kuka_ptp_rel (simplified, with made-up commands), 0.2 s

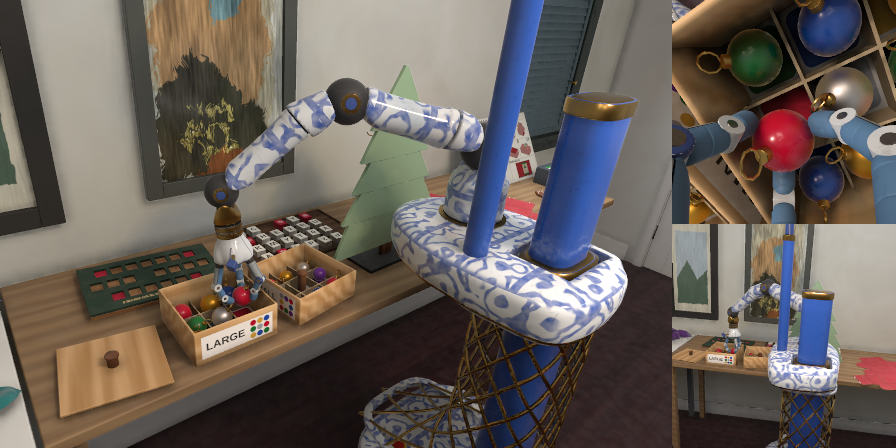R joints -58 68 7 65 -1 56 29, 303 499 70, -15 -7 -99, 84 52 -17, 42, tips 0 -29 146, 25 14 146, -25 14 146. Torso joints 595. Base. Camera -538 944 707, 69 -59 -43, -63 -78 6

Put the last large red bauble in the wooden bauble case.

PTP_REL {A1 -0.08, A2 1.24, A3 -0.04, A4 -0.66, A5 -0.04, A6 -0.59, A7 -0.04}
GRIP(26.6)
